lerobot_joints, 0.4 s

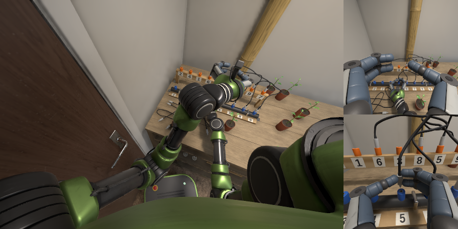R joints 13 -14 108 67 -22 22, 591 -352 963, 84 -54 -4, -54 -84 7, 5, tips 0 -13 129, 12 8 130, -12 9 131. L joints -57 26 128 15 -75 86, 443 -275 1290, 84 -51 -17, -53 -85 -7, 27, tips 0 22 130, 12 -21 131, -12 -22 131. Torso joints 618. Base. Camera 99 -11 1608, 51 -7 -86, -13 -99 0
{"right_j1.pos": 13.4, "right_j2.pos": -13.7, "right_j3.pos": 108.3, "right_j4.pos": 66.9, "right_j5.pos": -22.1, "right_j6.pos": 21.6, "right_grip.pos": 4, "right_thumb_x.pos": 0.0, "right_thumb_y.pos": -13.3, "right_thumb_z.pos": 128.8, "right_index_x.pos": 11.5, "right_index_y.pos": 8.5, "right_index_z.pos": 130.4, "right_middle_x.pos": -11.5, "right_middle_y.pos": 9.2, "right_middle_z.pos": 130.6, "left_j1.pos": -56.8, "left_j2.pos": 26.4, "left_j3.pos": 128.0, "left_j4.pos": 15.2, "left_j5.pos": -75.2, "left_j6.pos": 86.4, "left_grip.pos": 21, "left_thumb_x.pos": 0.0, "left_thumb_y.pos": 22.3, "left_thumb_z.pos": 129.7, "left_index_x.pos": 11.5, "left_index_y.pos": -21.5, "left_index_z.pos": 130.8, "left_middle_x.pos": -11.5, "left_middle_y.pos": -21.6, "left_middle_z.pos": 131.0, "t1.pos": 618.1, "forward.pos": 0.0, "left.pos": 0.0, "turn_left.pos": 0.0}

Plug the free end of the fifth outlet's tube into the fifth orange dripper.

{"right_j1.pos": 13.4, "right_j2.pos": -13.7, "right_j3.pos": 108.1, "right_j4.pos": 67.4, "right_j5.pos": -22.2, "right_j6.pos": 21.1, "right_grip.pos": 0, "right_thumb_x.pos": 0.0, "right_thumb_y.pos": -6.0, "right_thumb_z.pos": 124.7, "right_index_x.pos": 11.5, "right_index_y.pos": 2.5, "right_index_z.pos": 127.5, "right_middle_x.pos": -11.5, "right_middle_y.pos": 3.1, "right_middle_z.pos": 127.8, "left_j1.pos": -56.8, "left_j2.pos": 26.4, "left_j3.pos": 128.0, "left_j4.pos": 15.2, "left_j5.pos": -75.1, "left_j6.pos": 86.3, "left_grip.pos": 21, "left_thumb_x.pos": 0.0, "left_thumb_y.pos": 22.8, "left_thumb_z.pos": 129.7, "left_index_x.pos": 11.5, "left_index_y.pos": -21.4, "left_index_z.pos": 130.9, "left_middle_x.pos": -11.5, "left_middle_y.pos": -22.1, "left_middle_z.pos": 131.1, "t1.pos": 618.1, "forward.pos": 0.0, "left.pos": 0.2, "turn_left.pos": 0.0}
